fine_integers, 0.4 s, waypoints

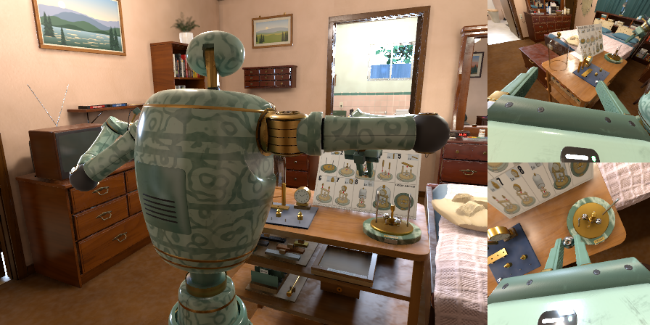R 491 -323 231, 48 -2 -88, -4 -100 0, 21. L 277 454 331, 77 -59 -26, -63 -77 -11, 110. Base. Camera -656 -623 537, 79 57 -23, 58 -82 -2
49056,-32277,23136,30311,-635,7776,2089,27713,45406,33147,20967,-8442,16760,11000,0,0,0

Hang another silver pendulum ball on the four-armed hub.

52769,-38020,17172,29128,-5044,7570,0,27707,45388,33155,20970,-8445,16757,11000,3,15,-1
